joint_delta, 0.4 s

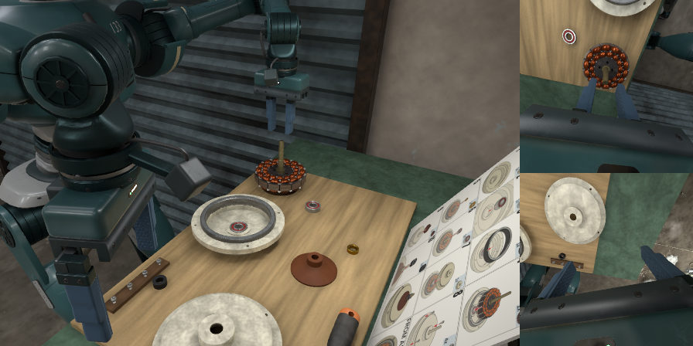R joints 124 46 -124 88 -67 84 8, 502 -293 1039, -1 -1 -100, 43 -90 1, 110. L joints 120 57 -117 118 -77 81 -33, 396 243 992, 1 0 -100, -100 0 -1, 33. Torso joints 382. Base. Camera 760 -464 1318, -44 75 -49, 86 51 0

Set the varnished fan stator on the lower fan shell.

L497507496499493502494500
